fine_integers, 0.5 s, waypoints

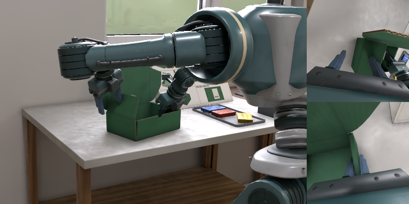R 538 -105 27, 56 1 -83, 5 -100 3, 12. L 519 156 118, 23 -37 -90, 4 -92 39, 70. Base. Camera -579 1004 465, 70 -67 -23, -69 -73 3
53821,-10461,2741,29898,939,9184,1206,51876,15618,11831,27297,1184,3143,6951,0,0,0

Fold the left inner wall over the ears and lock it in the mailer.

53887,-10442,2221,29829,926,9327,1207,52397,14356,11936,27897,1345,4835,6967,-2,-3,0
